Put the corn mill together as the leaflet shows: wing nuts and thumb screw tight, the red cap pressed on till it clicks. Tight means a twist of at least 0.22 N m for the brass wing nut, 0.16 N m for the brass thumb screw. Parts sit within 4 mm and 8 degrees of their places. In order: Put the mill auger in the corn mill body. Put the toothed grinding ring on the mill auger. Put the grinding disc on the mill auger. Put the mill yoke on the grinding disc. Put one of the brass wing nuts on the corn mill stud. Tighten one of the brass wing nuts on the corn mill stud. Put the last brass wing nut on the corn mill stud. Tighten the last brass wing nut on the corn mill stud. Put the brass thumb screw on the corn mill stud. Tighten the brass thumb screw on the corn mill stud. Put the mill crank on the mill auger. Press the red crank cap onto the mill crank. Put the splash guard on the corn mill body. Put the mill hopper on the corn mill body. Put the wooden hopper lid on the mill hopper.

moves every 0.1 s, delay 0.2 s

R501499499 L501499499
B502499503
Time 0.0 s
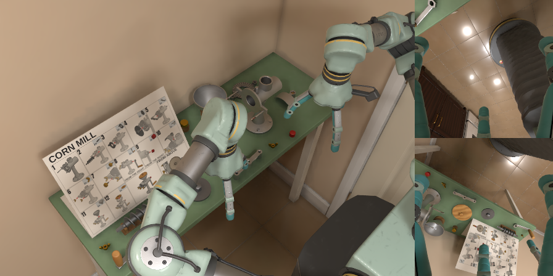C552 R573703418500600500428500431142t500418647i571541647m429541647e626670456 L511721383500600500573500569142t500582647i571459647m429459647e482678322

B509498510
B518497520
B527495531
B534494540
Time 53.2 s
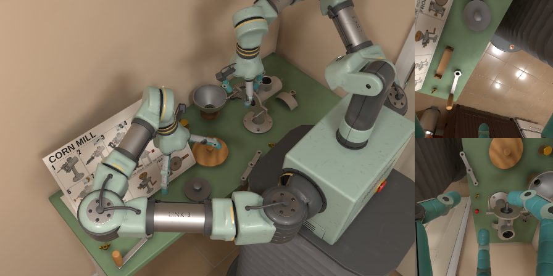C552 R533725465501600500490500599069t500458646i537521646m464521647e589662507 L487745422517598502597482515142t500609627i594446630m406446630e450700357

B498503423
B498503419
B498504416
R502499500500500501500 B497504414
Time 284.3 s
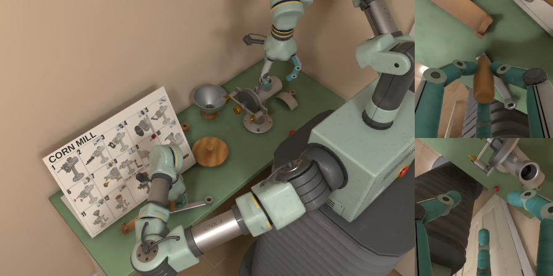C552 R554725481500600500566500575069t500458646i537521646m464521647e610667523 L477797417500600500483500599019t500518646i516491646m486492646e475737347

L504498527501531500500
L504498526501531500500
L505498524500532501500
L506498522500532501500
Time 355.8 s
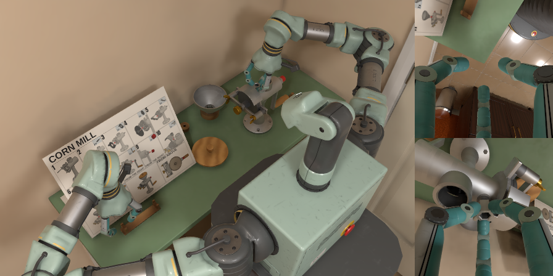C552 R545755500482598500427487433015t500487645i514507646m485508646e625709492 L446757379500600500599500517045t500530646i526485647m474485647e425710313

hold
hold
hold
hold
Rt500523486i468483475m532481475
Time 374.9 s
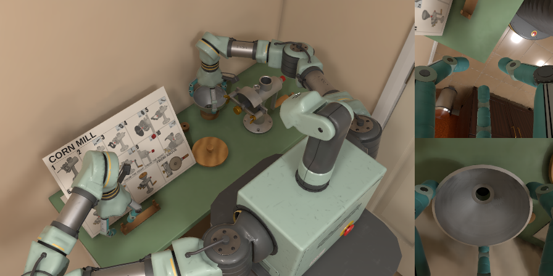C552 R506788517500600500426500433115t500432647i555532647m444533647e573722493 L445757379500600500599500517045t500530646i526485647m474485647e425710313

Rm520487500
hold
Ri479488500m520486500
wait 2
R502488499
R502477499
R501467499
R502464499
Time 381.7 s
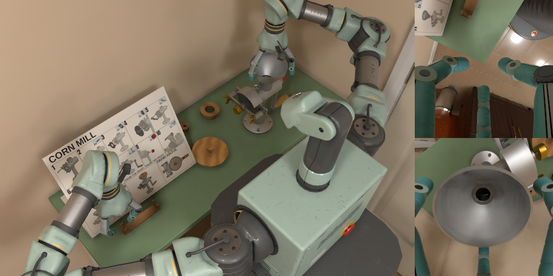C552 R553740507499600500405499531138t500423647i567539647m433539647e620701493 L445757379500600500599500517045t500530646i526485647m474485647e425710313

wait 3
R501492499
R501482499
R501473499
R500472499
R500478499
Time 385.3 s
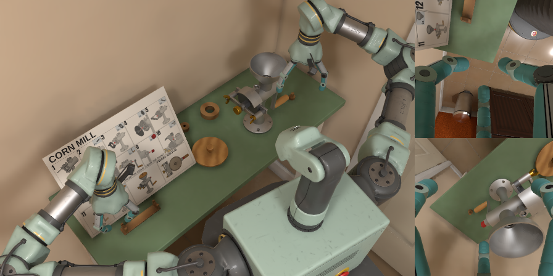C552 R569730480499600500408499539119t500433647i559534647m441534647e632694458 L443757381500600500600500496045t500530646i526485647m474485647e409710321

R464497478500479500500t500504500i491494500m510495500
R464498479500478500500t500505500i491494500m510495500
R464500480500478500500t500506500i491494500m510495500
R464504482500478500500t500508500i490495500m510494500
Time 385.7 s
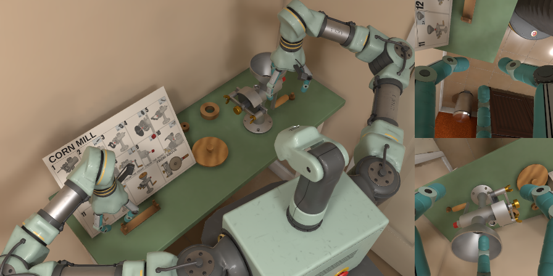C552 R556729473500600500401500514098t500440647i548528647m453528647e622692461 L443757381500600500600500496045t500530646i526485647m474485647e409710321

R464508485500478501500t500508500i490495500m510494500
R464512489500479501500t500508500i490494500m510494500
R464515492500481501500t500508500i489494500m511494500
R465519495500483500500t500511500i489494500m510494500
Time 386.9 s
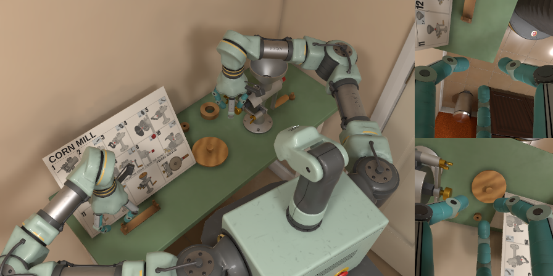C552 R519749467500600500415500448040t500469646i523513646m477513646e588701466 L443757381500600500600500496045t500530646i526485647m474485647e409710321

R482530501500491501500i502501500
R487530502501495501500
R490530502501497500500
R493531502500498500500
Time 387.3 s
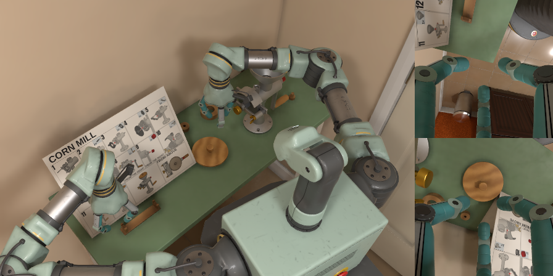C552 R511760468500600500422500437041t500471646i525514646m476514646e582707466 L443757381500600500600500496045t500530646i526485647m474485647e409710321

R494531501500498501500
R496531502500498501500
R496531502
R496531502500498500500
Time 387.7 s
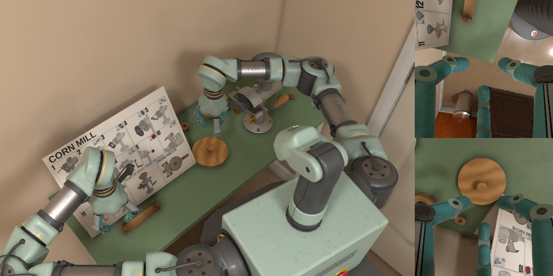C552 R508772469500600500424500435041t500471646i525514646m476514646e579714465 L443757381500600500600500496045t500530646i526485647m474485647e409710321

R497531501500498500500
R497527502
R498522502
R500513501
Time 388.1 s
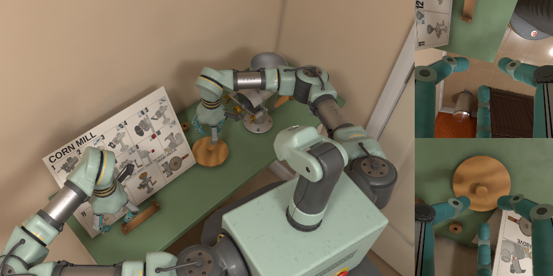C552 R506783470500600500425500434041t500471646i525514646m476514646e577721464 L443757381500600500600500496045t500530646i526485647m474485647e409710321

R501505500
hold
hold
R502509499500499500500
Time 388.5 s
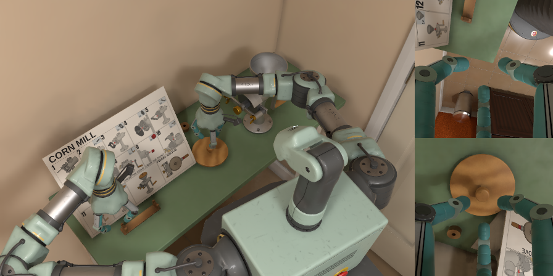C552 R506787470500600500425500434041t500471646i525514646m476514646e576723464 L443757381500600500600500496045t500530646i526485647m474485647e409710321

R502520500501499500500
R502527500
R502526501
R502524500
R501521499
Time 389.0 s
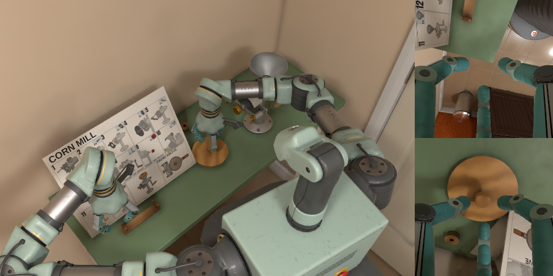C552 R506794470500600501426501433041t500471646i525514646m476514646e576728463 L443757381500600500600500496045t500530646i526485647m474485647e409710321

R501513499
R501505499
hold
hold
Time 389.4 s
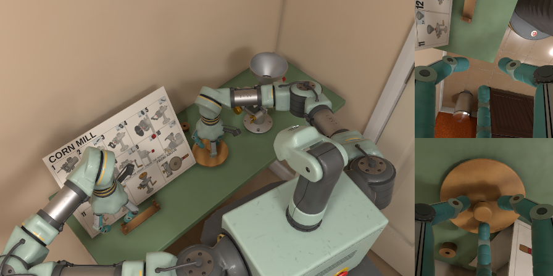C552 R506801470500600501426500433041t500471646i525514646m476514646e576732462 L443757381500600500600500496045t500530646i526485647m474485647e409710321

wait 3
Rt500504500i496498500m503498500
hold
Rt500504500m503498500
Rt500504500i496498500m503498500
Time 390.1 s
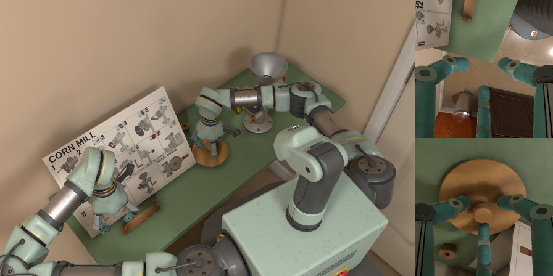C552 R506801470500600501426501433038t500473646i523513646m477514646e576732462 L443757381500600500600500496045t500530646i526485647m474485647e409710321

Rt500504500m503498500
Rt500504500i496498500m503498500
Rt500504500i496498500m503498500
Rt500502500i496498500m503498500
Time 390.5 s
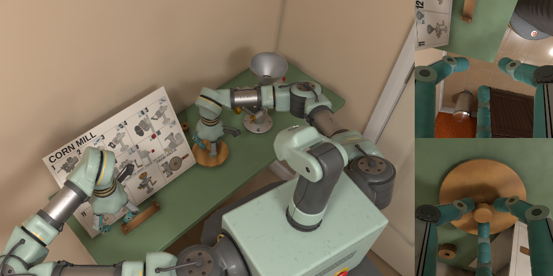C552 R506801470500600501426501433028t500478646i519511646m481511646e576732462 L443757381500600500600500496045t500530646i526485647m474485647e409710321

Rt500499500i496498500m504498500
Ri496498500m499500500
Rt500506498i494496497m506496497
Rt500518492i481489488m520488488
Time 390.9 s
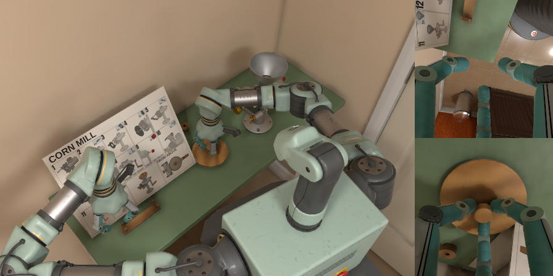C552 R506801470500600501426501433024t500479647i515509647m482510647e576732462 L443757381500600500600500496045t500530646i526485647m474485647e409710321

Rt500522489i476486482m526485483
Rm525486484
Rt500519490i477486484
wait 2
R503487500
R505476501
R506467502
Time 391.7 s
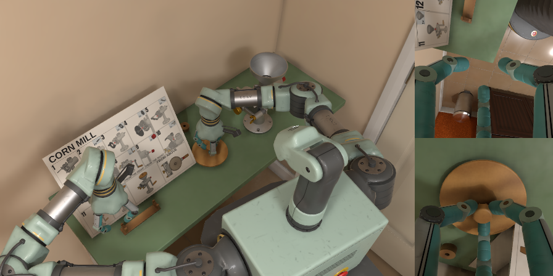C552 R506801470500600501426501433019t500482646i513508645m484510646e576732462 L443757381500600500600500496045t500530646i526485647m474485647e409710321

R507464501
R507457501499498500500t500522488i474486482m527484481
R508449502500496500500t500525485i471484478m530482477
R508439503500494500500t500527484i469482475m533480474
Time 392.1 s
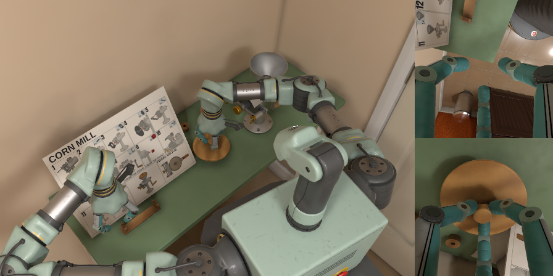C552 R508790471500600501426501433019t500482646i513508645m484510646e579724464 L443757381500600500600500496045t500530646i526485647m474485647e409710321

R509432503500493500500
R509427503499493500500
R509426503499492500500
R509427504500492500500
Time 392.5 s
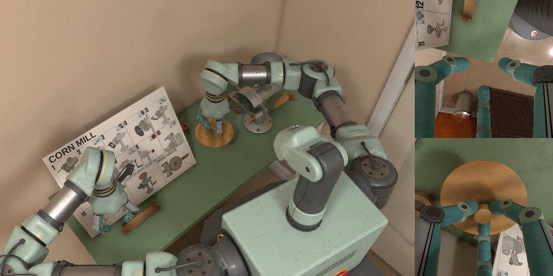C552 R511769472500600501431500428018t500483646i513508645m484510646e582709466 L443757381500600500600500496045t500530646i526485647m474485647e409710320

R511428506500492500500
R519432512500492500500
R528437519499492500500
R539449530500492500500
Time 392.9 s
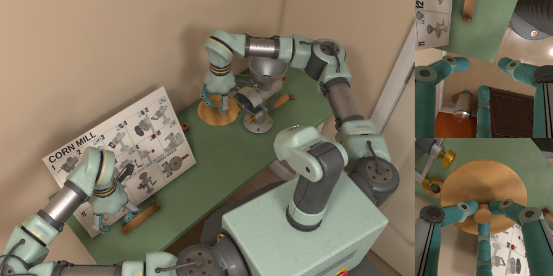C552 R514743474500600500438500421018t500483646i513508645m484510646e584691465 L443757381500600500600500496045t500530646i526485647m474485647e409710320

R546461537500492500500
R548475540500493500500
R546484538500494500500
R543493536500495500500
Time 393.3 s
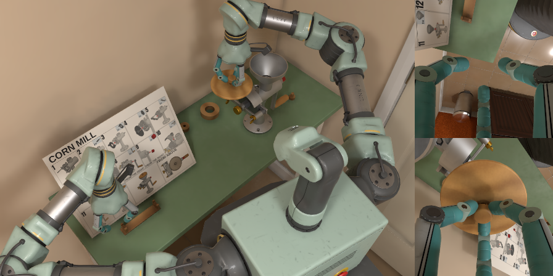C552 R527726485499600500446500416018t500483646i513508645m484510646e595680463 L443757381500600500600500496045t500530646i526485647m474485647e409710321

R541497534
R539502533500498499500
R537503531501498499500
R531504526t500527484i469483476
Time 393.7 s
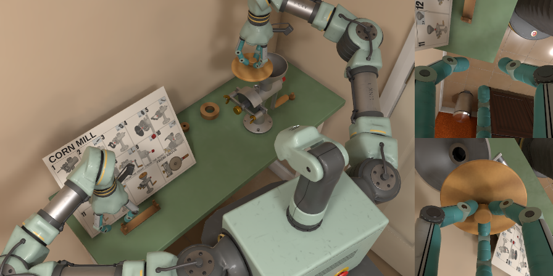C552 R542724498499600499451499413018t500483646i513508645m484510646e603679462 L443757381500600500600500496045t500530646i526485647m474485647e409710321

R523502519501499500500
R514501510
hold
R502498500
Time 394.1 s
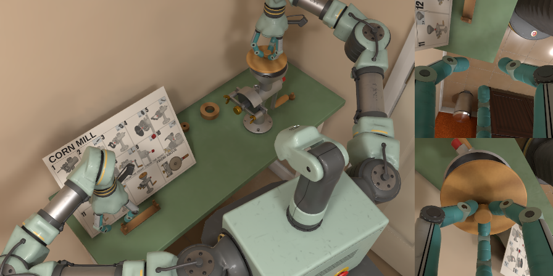C552 R552726507500600500453500412018t500483646i513508645m484510646e606680462 L443757381500600500600500496045t500530646i526485647m474485647e409710321

R500498499
hold
hold
hold
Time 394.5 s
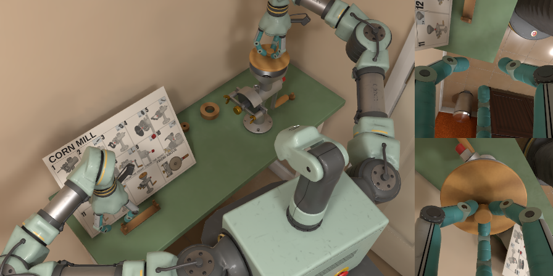C552 R553726508500600500453500412018t500483646i513508645m484510646e606680462 L443757381500600500600500496045t500530646i526485647m474485647e409710321

R501500498
R501502498501500501500
R502504498
R502505498502500501500
R502505498
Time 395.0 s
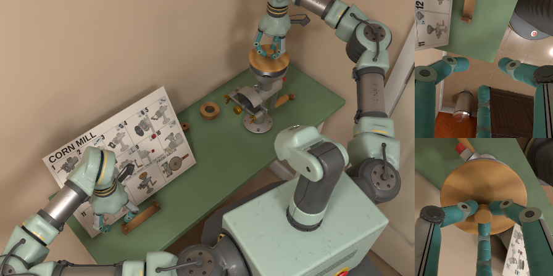C552 R553727508499600501453500412018t500483646i513508645m484510646e607681462 L443757381500600500600500496045t500530646i526485647m474485647e409710321

R502506498
R502506498501499501500
R501506498
R501505499
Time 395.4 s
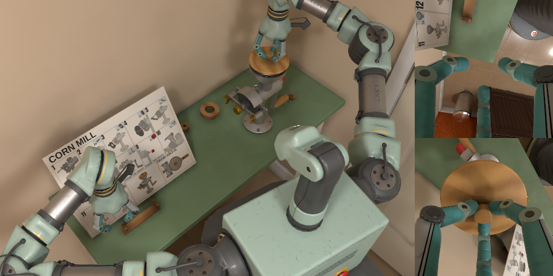C552 R553729507499600502453501412018t500483646i513508645m484510646e609682462 L443757381500600500600500496045t500530646i526485647m474485647e409710321

R501505499
R501505499
R501505499
R501504499t500527483i470484477m533480473
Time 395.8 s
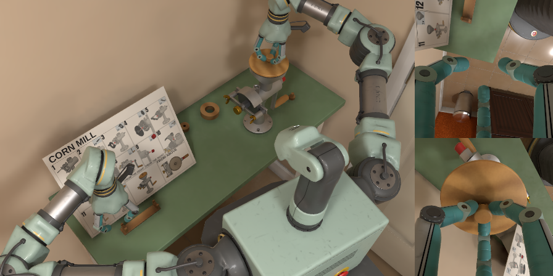C552 R554732507498600503453501412018t500483646i513508645m484510646e610684463 L443757381500600500600500496045t500530646i526485647m474485647e409710321

hold
hold
R501499499
hold
hold
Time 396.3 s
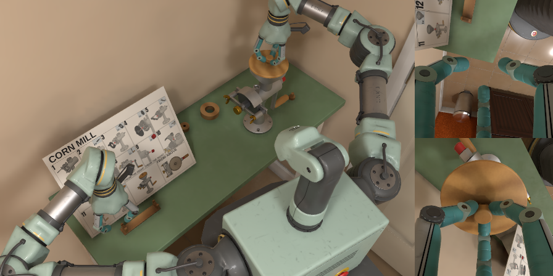C552 R553732507498600503454502411018t500483645i513509645m484510646e610684463 L443757381500600500600500496045t500530646i526485647m474485647e409710321

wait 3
Rt500518491i479489487m524485485
Rt500504498i495497497m506496497
Rt500499500i501500500m499500500
Rt500498500i502501500m498501500
Rt500497500i502502500m498502500
Rt500495500i506503500m496502500
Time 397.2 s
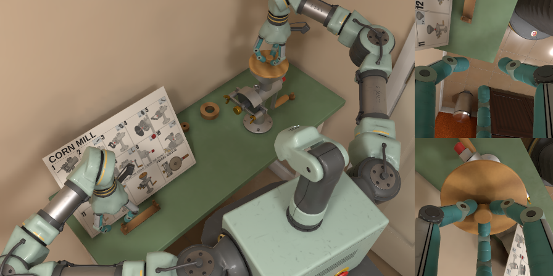C552 R553732507498600503453501412023t500480646i515509646m482511646e610684463 L443757381500600500600500496045t500530646i526485647m474485647e409710321

Rt500486500i514508500m488507500
Rt500479501i520511501m482510501
Rm486508500
hold
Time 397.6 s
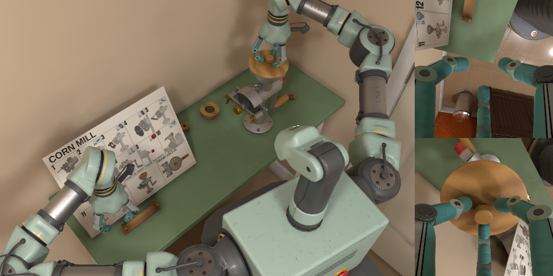C552 R554732507498600502453501411051t500466646i527517646m471517647e610684463 L443757381500600500600500496045t500530646i526485647m474485647e409710321

Ri504502500m497501500
hold
Rm499500500
Ri501500500
R501495498
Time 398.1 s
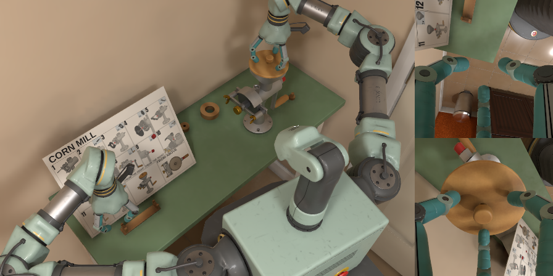C552 R554732507498600503453501412070t500457647i537522646m463521647e610684463 L443757381500600500600500496045t500530646i526485647m474485647e409710321

R501485498
R502475498
R506468496
R513469492
R526477486
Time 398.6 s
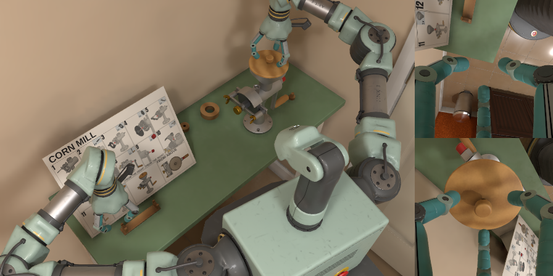C552 R554726507498600503453501412070t500457647i537522646m463521647e609680462 L443757381500600500600500496045t500530646i526485647m474485647e409710321

R538487481
R546495478
R549498477
R549499476
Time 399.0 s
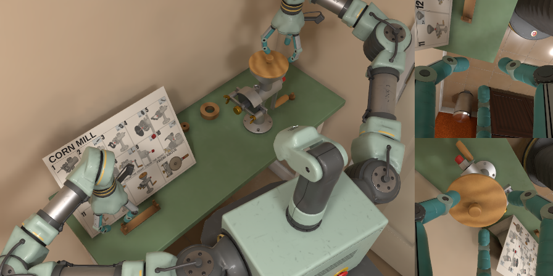C552 R565720501498600503453502412070t500457647i537522646m463521647e621678458 L443757381500600500600500496045t500530646i526485647m474485647e409710320

R547499476
R543499478
R537499480
R528499485
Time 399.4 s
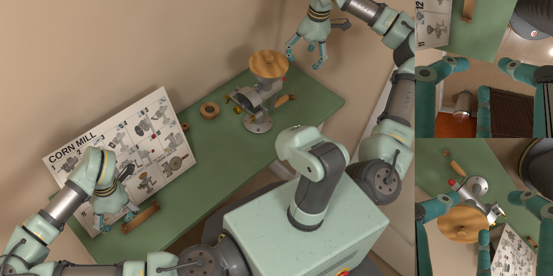C552 R582720493498600503453502412070t500457647i537522646m463521647e638680451 L443757381500600500600500496045t500530646i526485647m474485647e409710321

R518499490
R509499495
hold
hold
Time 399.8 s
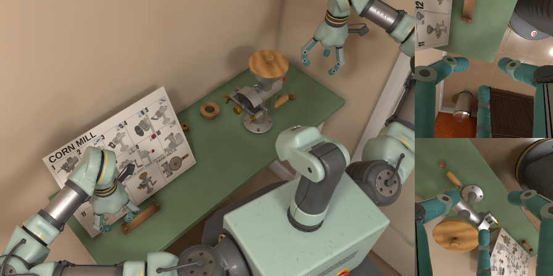C552 R590720489498600503453501412070t500457647i537522646m463521647e645682448 L443757381500600500600500496045t500530646i526485647m474485647e409710321

hold
hold
hold
hold
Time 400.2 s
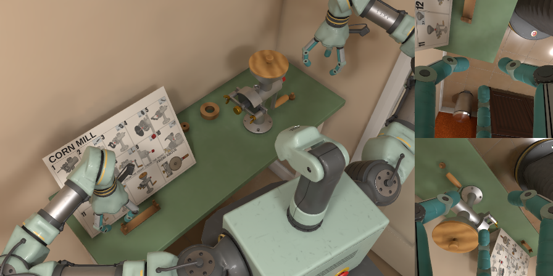C552 R590720489498600502453501412070t500457647i537522646m463521647e645682448 L443757381500600500600500496045t500530646i526485647m474485647e409710321

hold
hold
hold
hold
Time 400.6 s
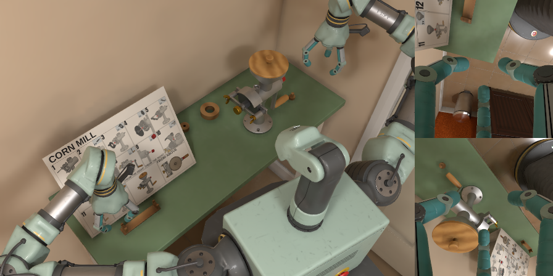C552 R590720489498600502453501412070t500457647i537522646m463521647e645682448 L443757381500600500600500496045t500530646i526485647m474485647e409710321

hold
hold
hold
hold
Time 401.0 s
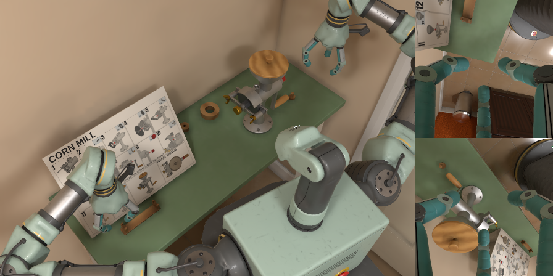C552 R590720489498600502453501412070t500457647i537522646m463521647e645682448 L443757381500600500600500496045t500530646i526485647m474485647e409710321

done
